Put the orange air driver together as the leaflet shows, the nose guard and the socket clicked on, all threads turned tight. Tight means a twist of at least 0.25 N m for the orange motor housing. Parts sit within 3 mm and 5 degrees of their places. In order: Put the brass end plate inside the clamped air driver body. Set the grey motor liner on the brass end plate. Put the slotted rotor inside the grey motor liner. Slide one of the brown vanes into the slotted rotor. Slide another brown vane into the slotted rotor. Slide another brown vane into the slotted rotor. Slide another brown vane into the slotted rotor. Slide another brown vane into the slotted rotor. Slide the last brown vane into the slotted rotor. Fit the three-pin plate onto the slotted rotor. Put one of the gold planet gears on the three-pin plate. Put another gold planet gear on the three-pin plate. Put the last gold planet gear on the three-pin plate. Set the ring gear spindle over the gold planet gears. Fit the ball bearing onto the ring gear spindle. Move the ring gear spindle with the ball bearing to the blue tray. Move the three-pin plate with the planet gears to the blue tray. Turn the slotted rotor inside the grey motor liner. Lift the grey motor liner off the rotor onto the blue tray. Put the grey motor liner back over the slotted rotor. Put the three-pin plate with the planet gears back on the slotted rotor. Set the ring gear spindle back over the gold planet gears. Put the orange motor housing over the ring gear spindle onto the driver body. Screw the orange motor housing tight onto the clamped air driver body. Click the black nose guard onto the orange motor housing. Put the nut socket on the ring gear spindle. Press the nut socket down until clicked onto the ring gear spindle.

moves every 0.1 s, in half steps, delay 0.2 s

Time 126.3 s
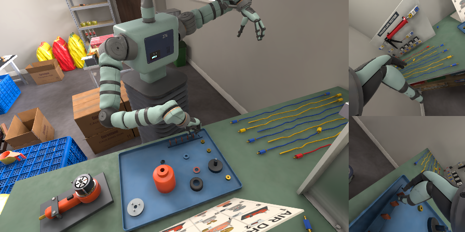C540 R508646383500600500592500539006t513526605i513553605m506536563e418615389 L578565449500600500433500575081t513510603i518411604m503410605e585538536

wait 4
R497496500
hold
hold
hold
Rt499506500i500496500
hold
Rt500506500i501495500
Rt500506500i500495500
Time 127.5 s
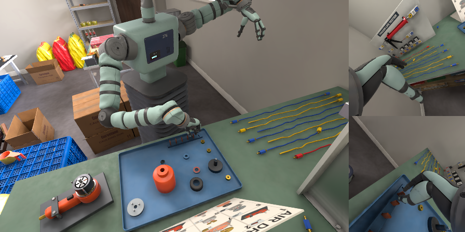C540 R507646383500600500592500539004t513528605i513552605m506536563e418615390 L578565449500600500433500575081t513510603i518411604m503410605e585538536

Rt500506500i500495500
Ri500495500
Rt500502499i500497499
Rt501506497i501494497m500500499
Rt501511495i502490495m500500497
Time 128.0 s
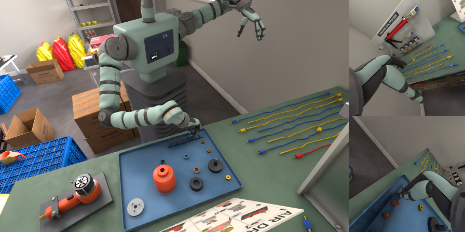C540 R507646383500600500592500539000t512534605i513547606m506536563e418615390 L578565449500600500433500575081t513510603i518411604m503410605e585538536

Rt501514495i502488495
Rt501513495m500500497
R499484501m500500497
R499462501
R499440501500504500500m500500497
